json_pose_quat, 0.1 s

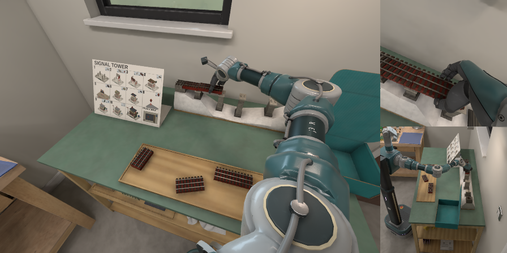R 577 -634 155, 30 11 -95, 50 -86 6, 45, tips 15 16 124, 24 77 125, 6 74 125, -10 43 56, -22 42 51. Base. Head -42 46. Camera 113 -61 609, 52 -46 -72, -67 -74 0
{"arm": {"position": [0.577, -0.634, 0.155], "rotation": [0.014, -0.952, -0.261, -0.162], "gripper": 0.045, "thumb": [0.015, 0.016, 0.124], "index": [0.024, 0.077, 0.125], "middle": [0.006, 0.074, 0.125], "ring": [-0.010, 0.043, 0.056], "little": [-0.022, 0.042, 0.051]}, "base": [0.000, 0.000, 0.000], "head": [-0.733, 0.801]}

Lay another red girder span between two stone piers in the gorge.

{"arm": {"position": [0.578, -0.635, 0.149], "rotation": [0.014, -0.952, -0.260, -0.161], "gripper": 0.030, "thumb": [0.016, 0.035, 0.121], "index": [0.022, 0.066, 0.123], "middle": [0.006, 0.064, 0.122], "ring": [-0.010, 0.042, 0.056], "little": [-0.021, 0.042, 0.051]}}
